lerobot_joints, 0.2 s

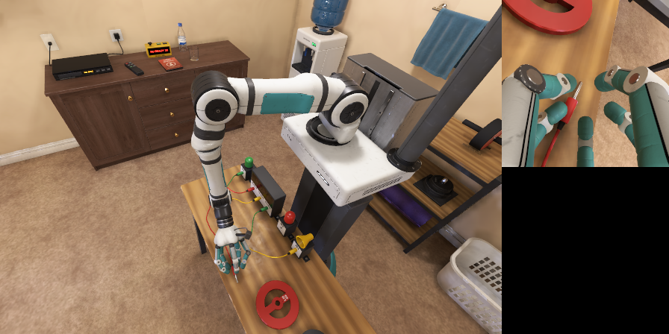R joints 9 77 109 91 50 -80, 428 135 56, 8 76 -64, 93 -29 -24, 42, tips 0 -28 146, 28 -9 147, 17 24 146, -17 24 147, -27 -9 146. Torso joints 845. Base. Camera 555 425 931, -32 -60 -73, -91 41 6
{"j1.pos": 9.2, "j2.pos": 76.9, "j3.pos": 108.8, "j4.pos": 91.3, "j5.pos": 49.8, "j6.pos": -79.6, "grip.pos": 27, "thumb_x.pos": 0.0, "thumb_y.pos": -28.4, "thumb_z.pos": 146.3, "index_x.pos": 27.7, "index_y.pos": -9.0, "index_z.pos": 146.5, "middle_x.pos": 17.2, "middle_y.pos": 23.7, "middle_z.pos": 146.3, "ring_x.pos": -17.2, "ring_y.pos": 23.8, "ring_z.pos": 146.9, "little_x.pos": -27.2, "little_y.pos": -9.0, "little_z.pos": 146.4, "t1.pos": 845.1, "forward.pos": 0.0, "left.pos": 0.0, "turn_left.pos": 0.0}

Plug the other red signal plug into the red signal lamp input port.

{"j1.pos": 9.4, "j2.pos": 77.7, "j3.pos": 108.0, "j4.pos": 91.1, "j5.pos": 49.8, "j6.pos": -79.6, "grip.pos": 27, "thumb_x.pos": 0.0, "thumb_y.pos": -28.5, "thumb_z.pos": 146.3, "index_x.pos": 27.2, "index_y.pos": -8.9, "index_z.pos": 146.7, "middle_x.pos": 17.3, "middle_y.pos": 23.7, "middle_z.pos": 146.3, "ring_x.pos": -17.0, "ring_y.pos": 23.6, "ring_z.pos": 146.3, "little_x.pos": -27.1, "little_y.pos": -9.0, "little_z.pos": 146.4, "t1.pos": 845.0, "forward.pos": -0.1, "left.pos": 0.0, "turn_left.pos": 0.0}
